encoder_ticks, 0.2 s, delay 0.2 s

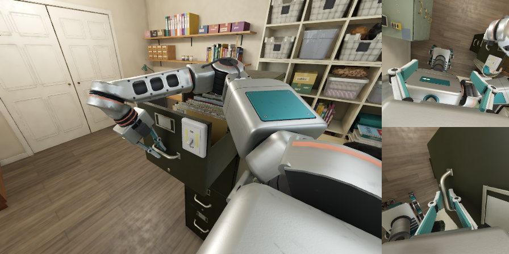R joints 118 42 -111 109 -136 141 7, 479 -355 129, -7 -47 -88, 1 -88 47, 21. L joints 155 -5 -100 49 -102 164 171, 342 -26 513, 0 0 -100, 0 -100 0, 144. Torso joints 375. Camera 98 -72 469, 55 -69 -46, -78 -62 0
3387,2528,790,3284,502,3651,2123,21,3810,1988,908,2606,889,3915,3991,144,375

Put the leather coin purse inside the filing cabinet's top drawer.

3478,2512,787,3233,594,3652,2079,22,3809,1988,909,2606,889,3914,3993,144,376
